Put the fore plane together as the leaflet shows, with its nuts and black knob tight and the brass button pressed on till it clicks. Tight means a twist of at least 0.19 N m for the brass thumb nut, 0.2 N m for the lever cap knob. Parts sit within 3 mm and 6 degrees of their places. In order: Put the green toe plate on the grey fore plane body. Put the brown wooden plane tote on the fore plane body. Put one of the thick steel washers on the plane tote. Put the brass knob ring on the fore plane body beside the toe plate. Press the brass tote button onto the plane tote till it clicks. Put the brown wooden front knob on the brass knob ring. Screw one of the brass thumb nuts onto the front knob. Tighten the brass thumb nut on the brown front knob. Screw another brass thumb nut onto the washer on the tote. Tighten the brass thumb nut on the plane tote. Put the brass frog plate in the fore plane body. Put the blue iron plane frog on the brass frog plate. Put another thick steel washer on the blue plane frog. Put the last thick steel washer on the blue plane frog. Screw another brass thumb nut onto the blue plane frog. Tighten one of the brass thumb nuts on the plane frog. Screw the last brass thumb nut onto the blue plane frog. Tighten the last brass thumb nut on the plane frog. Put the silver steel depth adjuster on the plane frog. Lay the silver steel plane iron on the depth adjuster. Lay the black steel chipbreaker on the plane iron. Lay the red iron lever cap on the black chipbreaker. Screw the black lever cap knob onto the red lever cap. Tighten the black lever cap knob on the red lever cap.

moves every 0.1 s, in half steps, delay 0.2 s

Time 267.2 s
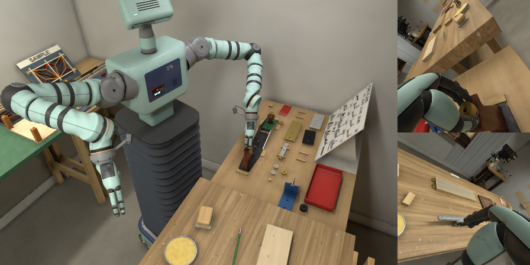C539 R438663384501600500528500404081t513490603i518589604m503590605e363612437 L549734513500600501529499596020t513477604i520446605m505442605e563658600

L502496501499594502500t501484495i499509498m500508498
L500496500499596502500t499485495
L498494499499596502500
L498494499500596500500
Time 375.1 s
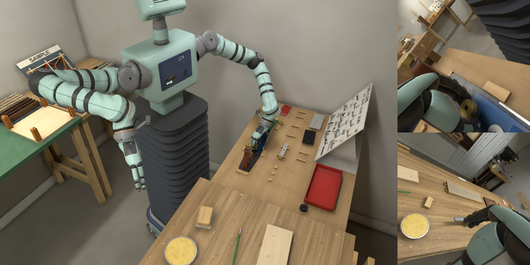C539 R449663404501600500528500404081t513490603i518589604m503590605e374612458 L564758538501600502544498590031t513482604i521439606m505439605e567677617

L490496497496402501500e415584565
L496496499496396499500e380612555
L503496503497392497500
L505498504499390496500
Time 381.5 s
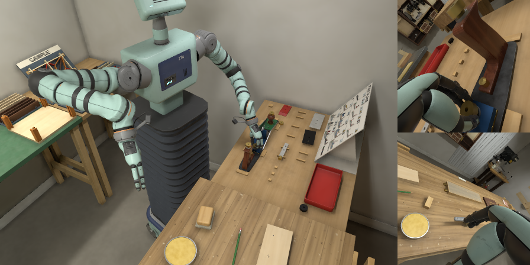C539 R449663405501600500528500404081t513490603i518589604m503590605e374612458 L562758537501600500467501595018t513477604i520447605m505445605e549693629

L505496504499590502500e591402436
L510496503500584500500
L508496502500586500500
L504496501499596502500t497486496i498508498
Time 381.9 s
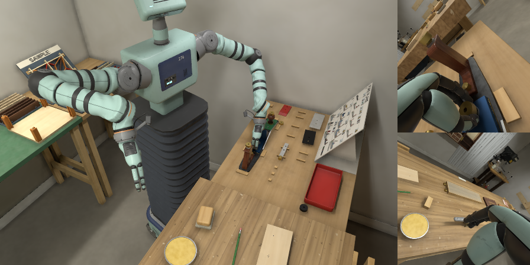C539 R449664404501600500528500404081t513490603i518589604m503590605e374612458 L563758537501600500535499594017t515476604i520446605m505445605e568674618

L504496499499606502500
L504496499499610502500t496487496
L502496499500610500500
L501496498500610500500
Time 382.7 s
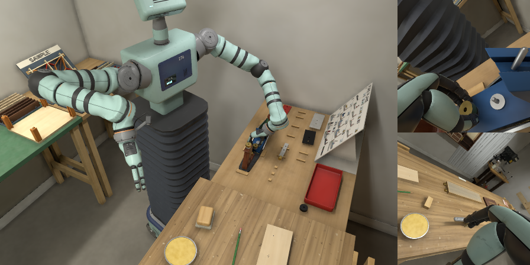C539 R449664404500600500528500404081t513490603i518589604m503590605e374612458 L563758538500600500598500479018t514476604i520445605m504444605e570677590

L498498499500412500500t500502500i500498500m500498500
L499498502498396499500t500502500i500498500m500498500
L499498502498392499500t500504500i499495500m500496500e498490587
L499496502498392501500t499505500
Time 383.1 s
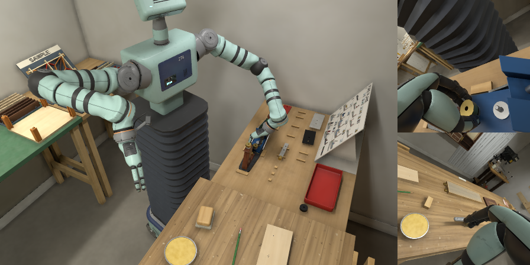C539 R449664404501600500528500404081t513490603i518589604m503590605e374612458 L563758537501600500594499533024t514478604i520442606m504442606e570677602

L499496502498396501500i500497500m501498500
L499498502498406499500t499502501
L498498501498418499500e496486536
L492496500498422501500e462536552
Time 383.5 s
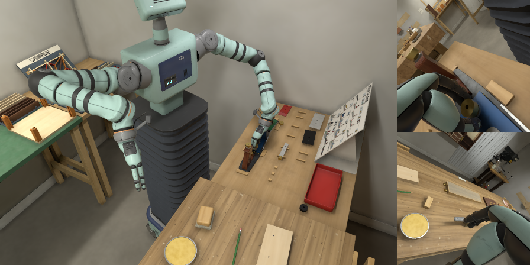C539 R449663404501600500528500404081t513490603i518589604m503590605e374612458 L564758537501600501543498590032t513483604i520439606m505439606e569673616

L490496497496414501500e420588569
L498498501496404499500e391612561
L503498503499396498500
L505496504499392496500
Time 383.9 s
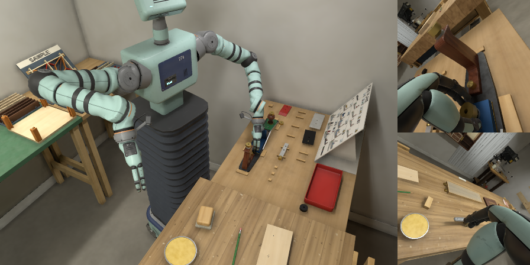C539 R449664404501600500528500404081t513490603i518589604m503590605e374612458 L562758537498600500480500598031t513483605i520439606m506439606e555687628

L503496503499390496500
L503498503501388496500t499495500i500504500m500504500
L501500502502390499500t499493500i500506500m500506500
L499500502502400499500i500506500e390550402
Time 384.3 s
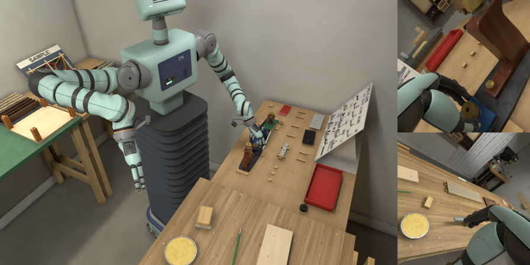C539 R449663404501600500528500404081t513490603i518589604m503590605e374612458 L563758537499600499415500552030t513482605i520439606m506439606e525710622

L498498501503438497500t501499500i500506500m500506500
L500498500503486497500t502499499i500506499m500506499
L501498502501544498500i500507499m500501499e553480548
L501498502501590498500t501491498i499502499m500503498
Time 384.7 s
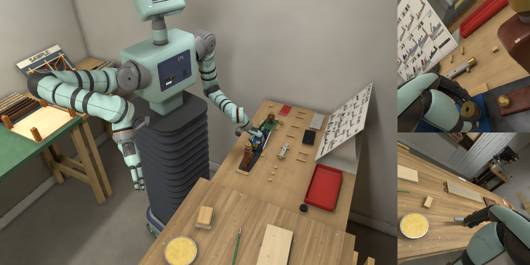C539 R448664404501600500528500404081t513490603i518589604m503590605e374612458 L563758537500600499401500515021t512480605i520447606m506446606e511717609

L501500504500606500500t500483496i499503499m500505498
L499498504499610502500t500477494i499506498m499508497e641410569
L499498504499610502500
L501500502499608502500t499480494i499508498m499509497
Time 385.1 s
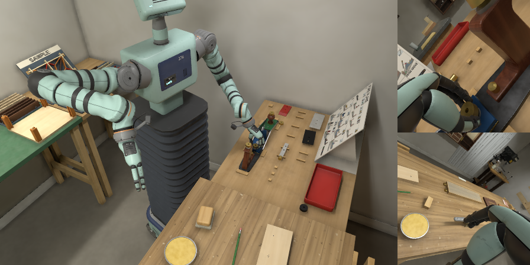C539 R449663405501600500528500404081t513490603i518589604m503590605e374612458 L563758537501600500442501581018t513477605i520447605m505445605e537703627

L501498502501604502500i498508497m500510496
L501498502501598502500
L505498504499586502500
L512498503500574500500e544452448
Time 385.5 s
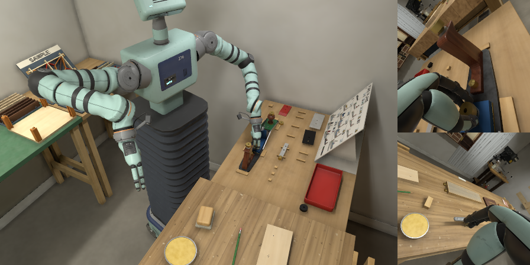C539 R449663404500600500528500404081t513490603i518589604m503590605e374612458 L562758537501600500514500599018t512477605i520448605m505445605e564678623

L508496500502572501500e504510470
L504496501499586502500t497482494e496528463
L504498501499602502500
L504498499499608502500
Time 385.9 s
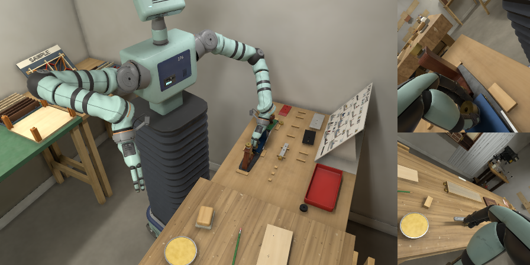C539 R448663404501600500528500404081t513490603i518589604m503590605e374612458 L563758538501600500569499572018t514476605i520446605m505445605e569675614

L503496497500610500500
L503496497500610500500
L501496496500606500500t498486495i499508498m500510496
L501496498501570498500t499494499i500503500m500504499
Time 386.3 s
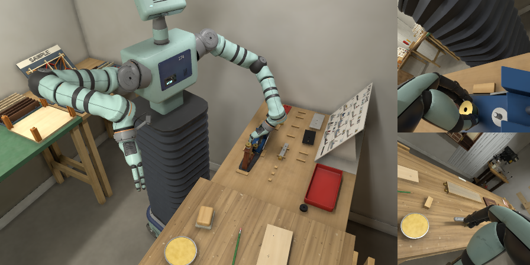C539 R449663404500600500528500404081t513490603i518589604m503590605e374612458 L563758538500600499600500508018t513476605i520446605m505444605e570678597

Lt500501500i500499500m500499500
Lt500501500
L500498500t500501500i499498500m500498500
Lt500502500i499498500m500498500
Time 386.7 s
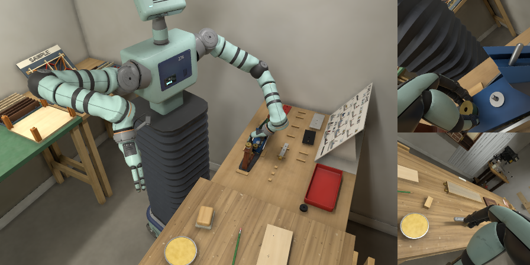C539 R449664404501600500528500404081t513490603i518589604m503590605e374612458 L563758538500600499598499478021t513477605i521445606m505443606e569678590

Lt500505500i500496500m500496500
L498498499t499505500i500495500m500496500
Lm500498500
Li500498500
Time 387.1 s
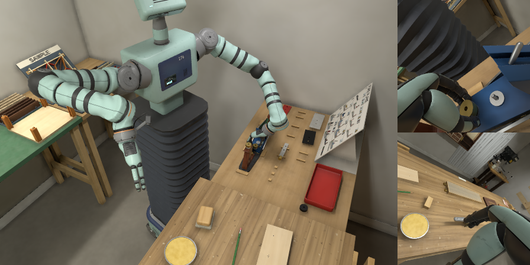C539 R449664404501600500528500404081t513490603i518589604m503590605e374612458 L563758537500600499598499478030t513482605i520440606m505438606e569678590

L498498501
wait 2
L499498502500498500500
L499498502500490500500
L499498504500452500500e507494533
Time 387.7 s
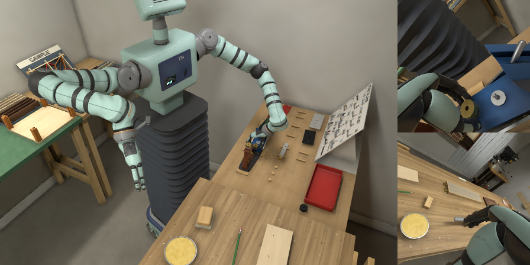C539 R449664404501600500528500404081t513490603i518589604m503590605e374612458 L563758537500600499598499478031t513483605i520439606m505438606e569678590

L499496504500414500500
L499496504499396502500
L499498504498392501500
L501498504498394499500
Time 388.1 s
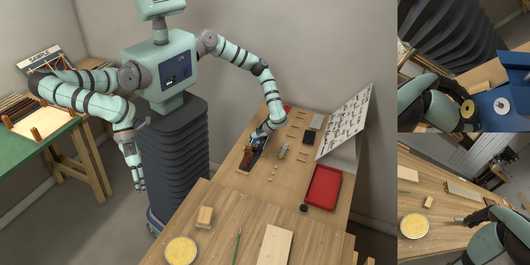C539 R449664404501600500528500404081t513490603i518589604m503590605e374612458 L563758537501600501597499523031t513483605i520439606m505438606e570677602

L501498502498394499500e497480568
L499498502498404499500
L498496501498416501500e495486540
L490496499495418503500e456542558
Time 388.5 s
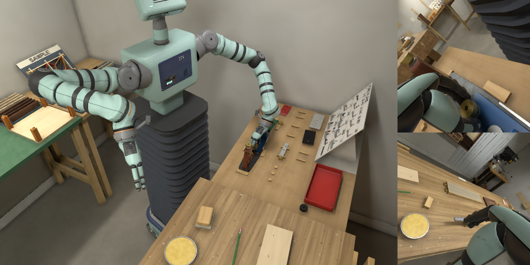C539 R449663404501600500528500404081t513490603i518589604m503590605e374612458 L563759537501600502551498586031t512483605i520439606m505439606e569673616

L490496497496408501500e409598572
L499498502499396498500e379620559
L507496504499390496500
L505496504499388496500
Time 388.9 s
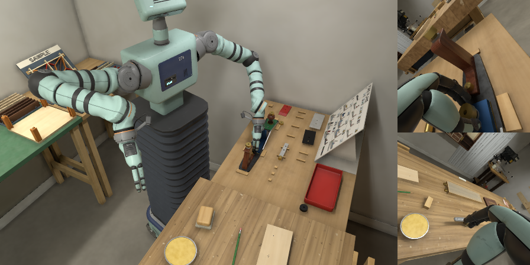C539 R449664404501600500528500404081t513490603i518589604m503590605e374612458 L562758536498600501487499599031t512483605i520439606m505439606e553689628

L503498503499388496500
L503498503501390496500t500494500i500505500m500505500
L501498502501390498500i500506500m500506500
L498498501501406498500t500494500i500506500m500506500e401542410
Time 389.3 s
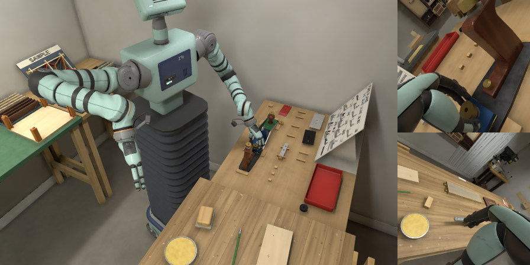C539 R449663404501600500528500404081t513490603i518589604m503590605e374612458 L563758537499600499418500557031t512483605i520439606m505439606e523712621

L498498501503448497500t501499500i500506500m500506500
L501498502503500497500i500506499m500501499
L501498502501556498500t501494498i499503499m500504498
L501498502500592500500t501486496i499505498m500506497e611452594
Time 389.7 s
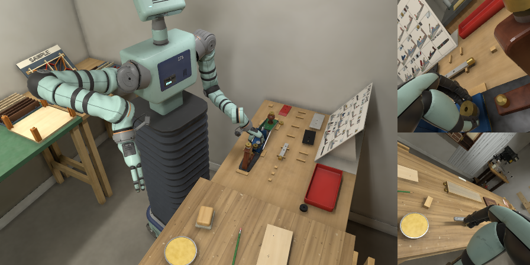C539 R448664404501600500528500404081t513490603i518589604m503590605e374612458 L563758537500600499400500509021t512478605i520445606m506444607e511717610

L499498504500606500500t501480494i498507498m499509497
L499498504500610500500t500481494i499507498
L499498502499610502500
L499498502499608502500t499483495
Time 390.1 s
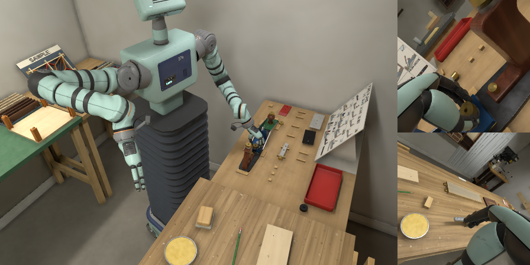C539 R449663405501600500528500404081t513490603i518589604m503590605e374612458 L562758537501600500436501577018t514476604i520447605m505445605e537703627

L501498502499602504500
L501498502501596504500
L506496502501586502500
L510496501500576500500
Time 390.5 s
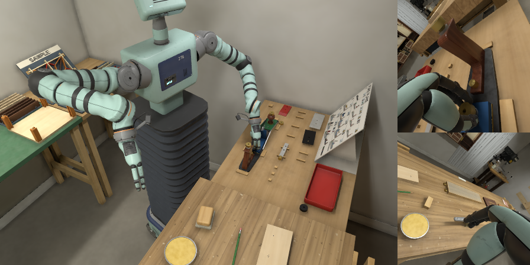C539 R449663404500600500528500404081t513490603i518589604m503590605e374612458 L562759537500600500501500600017t513476604i520448605m504445605e564678623

L508496500500576500500
L504496499500592500500
L502496499499604502500t496484494i498508497
L503496497499608502500
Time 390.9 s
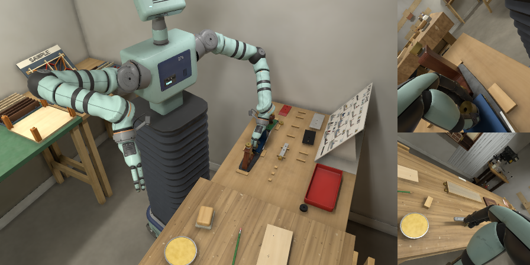C539 R448664404501600500528500404081t513490603i518589604m503590605e374612458 L563758538501600501558499581017t515475604i520446605m504445605e570674612

L501496496500610500500
L500496494500610500500
L500496494502598501500t497489497i499506499m501507498
L499496496502558499500t499497499i500501499m500502499
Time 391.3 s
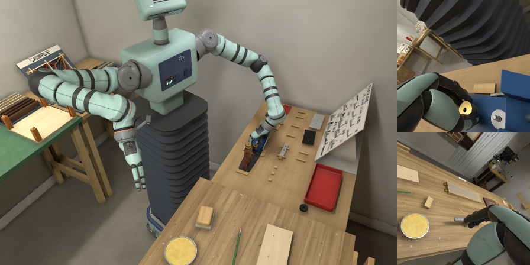C539 R449663404500600500528500404081t513490603i518589604m503590605e374612458 L563758538500600499599500513017t514476604i520447605m504445606e570677595

L497496495501508498500t500501500i500499500m500499500
L497496497500456500500t500501500i500499500m499499500
L498496499500422500500t499501500i500498500m500498500e505496557
L499498502500408500500t499501500i500498500m500497500
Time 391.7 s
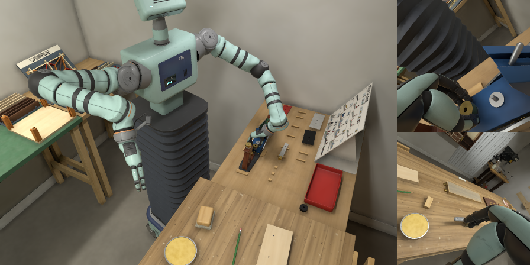C539 R449664404501600500528500404081t513490603i518589604m503590605e374612458 L563758537500600500599500485021t515478604i520445605m505444606e570678592

L499498502498404499500t499504500i500495500m500495500
L499498502498404501500t499505500i499495500m500496500e497490576
L499496502498404501500i500497500m501498500
L499498502498406499500t499502500
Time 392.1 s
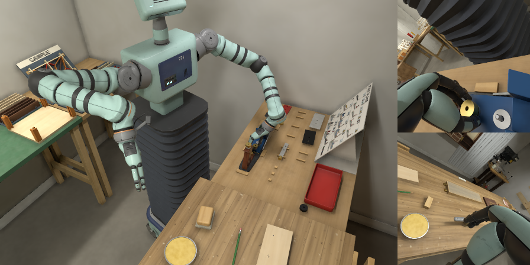C539 R449663404501600500528500404081t513490603i518589604m503590605e374612458 L563758537501600501585499553027t514480604i520441605m504440606e570676608

L499498502499410498500t499500500
L496498501498418501500e489498538
L490494499495426503500e452550559
L494496500498424499500e423586566
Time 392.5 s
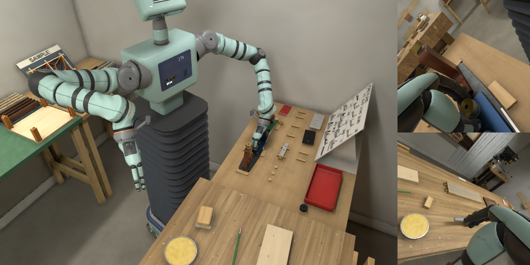C539 R449663404501600500528500404081t513490603i518589604m503590605e374612458 L564759537501600501531498595032t513483604i520439605m505439606e569672618

L499498502499412498500
L503498503499404498500t500495500i500505500m500506500
L505496504499402496500
L503498503499420496500t500495500i500505500m500506499
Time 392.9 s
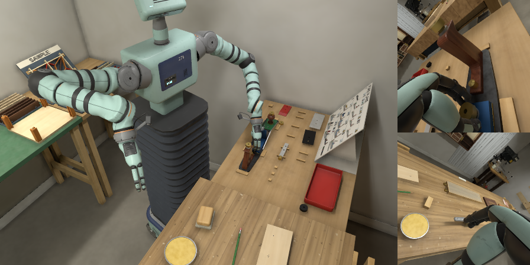C539 R449663404501600500528500404081t513490603i518589604m503590605e374612458 L562758537498600500462499592030t512482604i520440605m506440606e550693629

L501498502501456496500t500495500i500505500m500506499
L500498500501502496500t500501500i500505500m500501499
L500500500501554498500t500499500i500501500
L499500502500586500500t501493498i499502499m500504498
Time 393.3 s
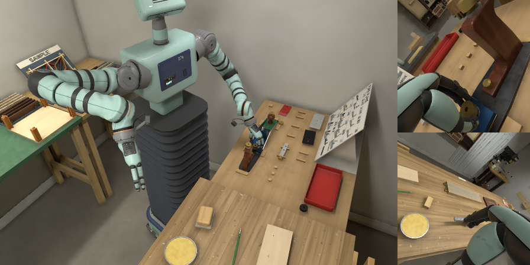C539 R448664404501600500528500404081t513490603i518589604m503590605e374612458 L563758537500600500434500575021t512478605i520446606m506444606e537702628

L501498504499596502500t501485496i499503499m500507498
L501498504499594502500t501481494i499507497m499509497
L503496503499584502500
L508496502502576501500t499483495i499506498m499511496e571416433
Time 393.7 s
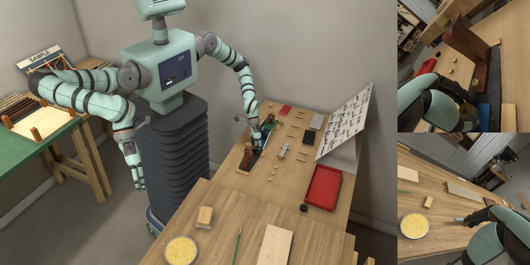C539 R449663404500600500528500404081t513490603i518589604m503590605e374612458 L562759537500600500488500599019t514477604i520447605m506444605e561682625

L510496501502578499500t497485495i499504499e530472452
L509494498500586500500t495486496e504514464
L507494498498594501500t493487495e500524454
L505494497498598501500
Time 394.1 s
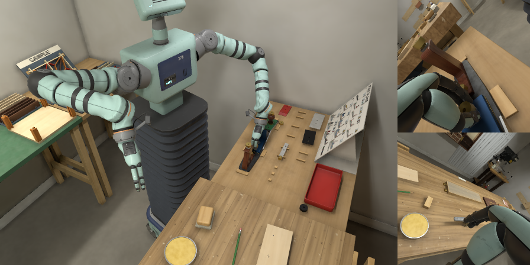C539 R448664404501600500528500404081t513490603i518589604m503590605e374612458 L562759538501600501547498588015t518474604i520448604m505445605e569674615

L505496495499598502500t492486495
L504494493502598501500
L502494492501598498500
L500494492501596498500t492486496
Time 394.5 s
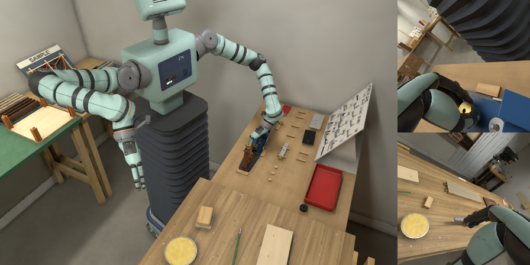C539 R449663405500600500528500404081t513490603i518589604m503590605e374612458 L563759538500600499594500534015t517474604i520449604m505444605e570677600

L500494492500568500500
L498494491500530500500t491486495
hold
hold
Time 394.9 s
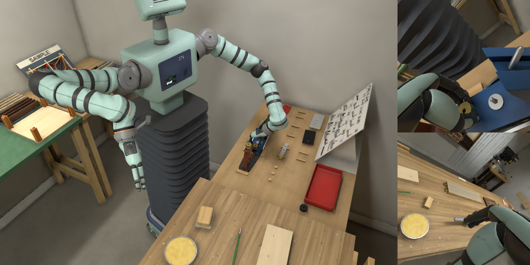C539 R449663404500600500528500404081t513490603i518589604m503590605e374612458 L563759538500600499597500477016t516474604i520448604m505444606e570678590

L496494493500498500500t494488496i500504499m500511496
L494494490500496500500t497494498i500502499m500505498
L494496490500496500500t501500500i500499500m499500500
L496496493500490500500t500501500i499498500m500499500e502494501
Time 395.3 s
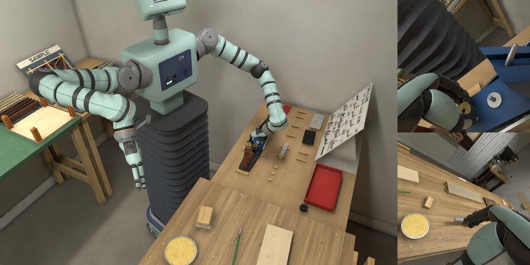C539 R449663405500600500528500404081t513490603i518589604m503590605e374612458 L563759538500600500597500478016t515475604i520449604m505443606e570678589

L496494493498456501500t500502500i499498500m500499500e504494528
L497496495498420501500t499502500i499498500m500498500
L498496499500404500500t498503500i500498500m500496500
L499496502500402500500t495499500m500504499
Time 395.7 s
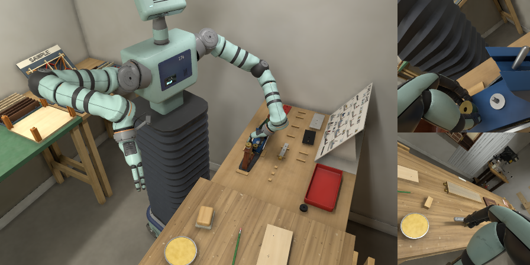C539 R449664404501600500528500404081t513490603i518589604m503590605e374612458 L563758537500600500600500501022t517478605i520444605m505442606e570677596

L499498504498402501500t496499500m501506499e497490578
L499498504498408501500i500499500
L497496503498440501500m500505500
L498496501498478499500t501493499i499502500m500502499
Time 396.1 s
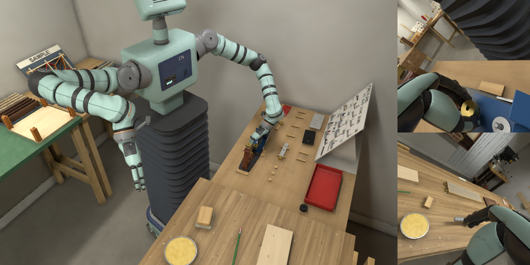C539 R449663404501600500528500404081t513490603i518589604m503590605e374612458 L563759537500600501567499574023t512479605i520443605m506445605e570675612

Lt502482495i499507499m499507497
L499498502498506499500t503478493i499510498m499509496
L498498501498528501500t503482494i499506498m499508496
L498496501500550500500t503481494i499507498m500509496
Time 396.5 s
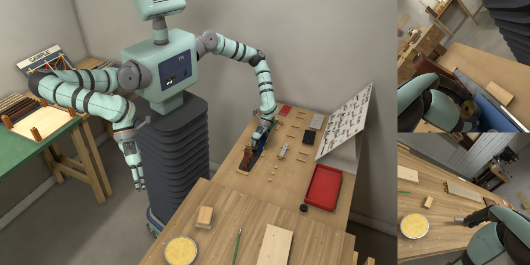C539 R449664404501600500528500404081t513490603i518589604m503590605e374612458 L563758537501600500560500580020t512477604i520444605m505445605e569674614

L498496501500560500500t503479492i499509497m500510495
L496496501500562500500t502477491i499511496m500511495
L496496501501562498500t501479493i499510497m500510496
L496496501501562498500t501477491i498511497m500510496
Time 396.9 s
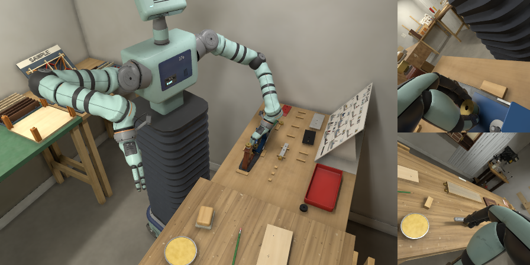C539 R449664404500600500528500404081t513490603i518589604m503590605e374612458 L563759537500600499588501548018t514476604i520444605m505446605e570677606

L497496503502562501500t502474489i498512496m500511495
L497496503502560501500e502496442
L497496503501560498500
L497496503501558498500
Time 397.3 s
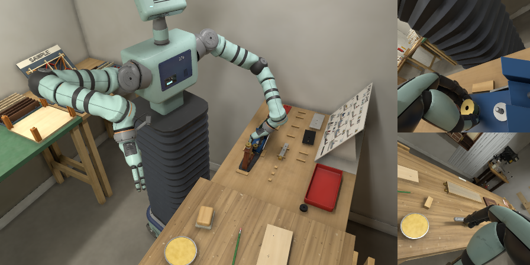C539 R449664404500600500528500404081t513490603i518589604m503590605e374612458 L563759537500600499600500509018t514476604i519445605m505446605e570677595

L497496503501536498500
hold
L498496506500502500500t500475489
hold
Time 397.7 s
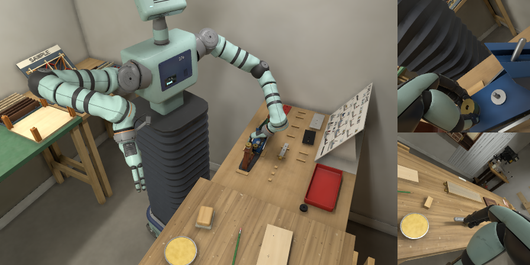C539 R449664404500600500528500404081t513490603i518589604m503590605e374612458 L563759537500600499597499477017t515476604i519444605m505447604e570677589

Lt499480493i499509497m500508497
Lt500493498i500503499m500503499
L499496504500496500500t501500500i500499500m500499500
Lt500501500i500499500m500499500
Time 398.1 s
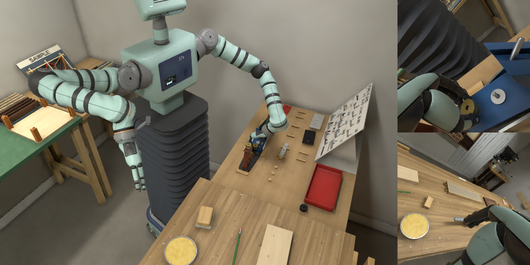C539 R449664404500600500528500404081t513490603i518589604m503590605e374612458 L563759537500600499597500476018t514476604i519444605m505447605e570677589

L499496504501488498500t500501500i500498500m500498500
L499498504501454498500t500501500i500497500m500498500
L499498504500420500500t500504500i500495501m500495500
L501498504499404502500t499504500i500497500m500495500
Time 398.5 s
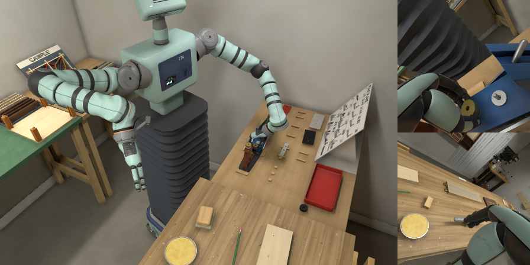C539 R449664404501600500528500404081t513490603i518589604m503590605e374612458 L563758537501600499599499486023t514479604i520442605m505445605e570677592

L501498504498400501500t498499500i500502500m500502500e500492579
L501498504498400501500t498499500i500505500
L499496502498408501500t499499500i500504500
L498496499498442501500i500504500m500504500
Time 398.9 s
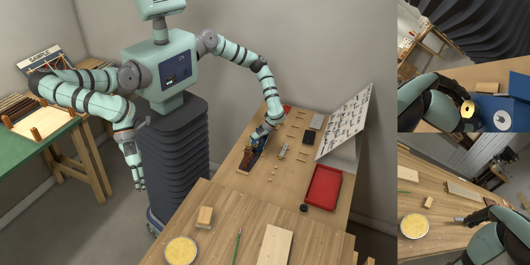C539 R449663404501600500528500404081t513490603i518589604m503590605e374612458 L563759537500600500578499562026t513481605i520441605m505444605e570676609

L499498502498476499500i500504500m500499500
L499498502i500504500
L499498502500506500500t500499500i501500500m500501500
L499496502499530502500t501492499i500502499m500505499
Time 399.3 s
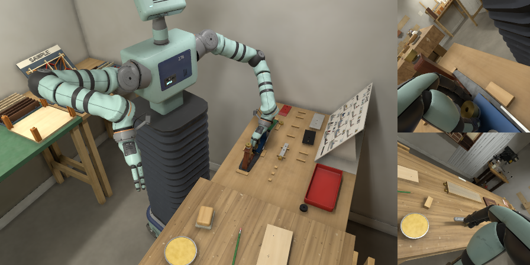C539 R449663404501600500528500404081t513490603i518589604m503590605e374612458 L563758537501600500559500581024t512481604i520445605m505444605e569674614

L499496502500550500500t502483496i499506498m500509497
L499498502500558500500t502478493i498510497m500510496
L499498502500560500500t501477492i498511496m499511495
L499496502500562500500t500480493i499510497m499509496
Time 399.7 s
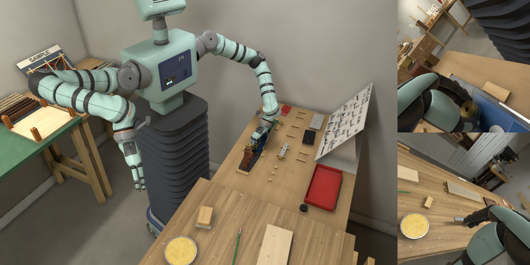C539 R449664404500600500528500404081t513490603i518589604m503590605e374612458 L563759537500600500581500558019t514478604i520445605m505447605e569677608

L497496503501562498500t499484495m500508497
L497496503501560498500t499481494i499511497m500508497e505496445
L499496504501560498500t499478492i498513496m500509496
L499496504501560498500t499476490i498513495m500510495
